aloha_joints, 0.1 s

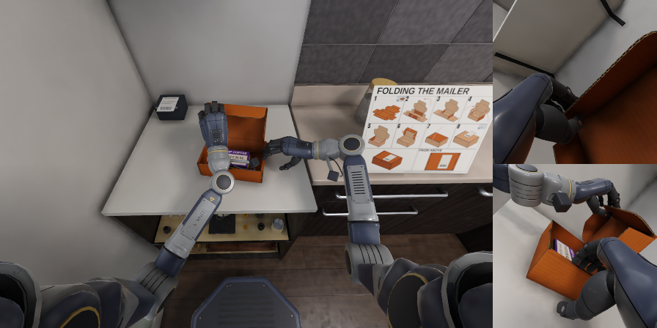R joints 35 32 -30 81 84 -85 -68, 514 -106 62, 16 53 -83, 22 80 56, 64, tips 15 7 125, 21 86 125, 4 87 125, -12 87 122, -27 89 109. L joints 2 18 -34 90 -110 -41 103, 611 79 208, 98 14 -12, -12 0 -99, 2, tips 17 -42 121, 23 -60 127, 6 -60 128, -12 -59 121, -30 -50 109. Torso joints 468. Base. Camera 107 -1 554, 63 -1 -78, -2 -100 0
[0.032, 0.306, -0.590, 1.565, -1.926, -0.712, 1.803, 0.02, 0.017, -0.042, 0.121, 0.023, -0.060, 0.127, 0.006, -0.060, 0.128, -0.012, -0.059, 0.121, -0.030, -0.050, 0.109, 0.609, 0.558, -0.523, 1.422, 1.465, -1.479, -1.192, 0.67, 0.015, 0.007, 0.125, 0.021, 0.086, 0.125, 0.004, 0.087, 0.125, -0.012, 0.087, 0.122, -0.027, 0.089, 0.109, 0.468, 0.000, 0.000, 0.000]

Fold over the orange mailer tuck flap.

[0.014, 0.246, -0.581, 1.683, -1.868, -0.692, 1.683, 0.13, 0.016, -0.034, 0.122, 0.023, -0.067, 0.126, 0.007, -0.067, 0.127, -0.012, -0.065, 0.121, -0.028, -0.061, 0.109, 0.606, 0.560, -0.535, 1.413, 1.436, -1.480, -1.183, 0.51, 0.015, 0.007, 0.125, 0.021, 0.086, 0.125, 0.004, 0.069, 0.123, -0.012, 0.086, 0.122, -0.027, 0.089, 0.109, 0.467, 0.000, 0.000, 0.000]
